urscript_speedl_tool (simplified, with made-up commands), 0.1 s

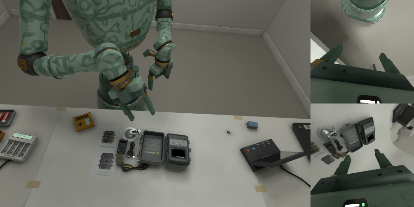R 0 527 343, 49 78 -39, 85 -53 1, 72. L 78 665 629, 0 100 0, 71 0 71, 110. Camera 1474, 7 80 59, 100 -9 0

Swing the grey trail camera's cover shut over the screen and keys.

right: speedl(in_tool([0.029, -0.048, 0.070, 0.00, 0.00, 0.00]), a=5)
right: rq_move(88)
left: speedl(in_tool([0.004, 0.001, 0.090, 0.00, 0.00, 0.00]), a=5)
left: rq_move(0)
